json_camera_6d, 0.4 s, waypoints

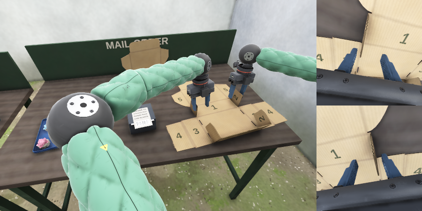R 402 -55 841, -3 84 54, 96 -13 25, 55. L 202 1 773, 17 80 58, 95 -29 13, 55. Base. Camera 1416, -3 -74 -67
{"right": {"position": [0.402, -0.055, 0.841], "rotation": [-0.282, -0.530, 0.800, 0.959, -0.126, 0.255], "gripper": 0.055}, "left": {"position": [0.202, 0.001, 0.773], "rotation": [-0.274, -0.527, 0.805, 0.947, -0.293, 0.131], "gripper": 0.055}, "base": [0.000, 0.000, 0.000]}

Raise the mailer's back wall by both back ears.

{"right": {"position": [0.412, -0.050, 0.850], "rotation": [-0.266, -0.425, 0.865, 0.959, -0.206, 0.194], "gripper": 0.055}, "left": {"position": [0.197, 0.020, 0.756], "rotation": [-0.272, -0.407, 0.872, 0.956, -0.214, 0.199], "gripper": 0.055}, "base": [0.000, 0.000, 0.000]}
